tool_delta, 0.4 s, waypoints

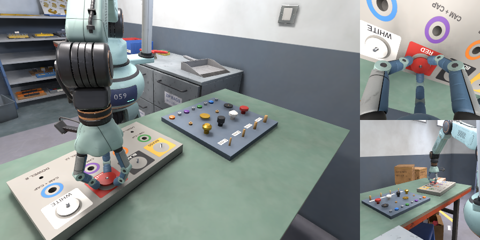R -152 337 339, 0 100 -1, 71 0 71, 33, tips 0 -24 146, 21 12 146, -22 13 146. Base. Camera 383, 2 47 88, 100 -4 0

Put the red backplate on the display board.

R500500501500500501503t500498500i502501500m498501500 B499500500
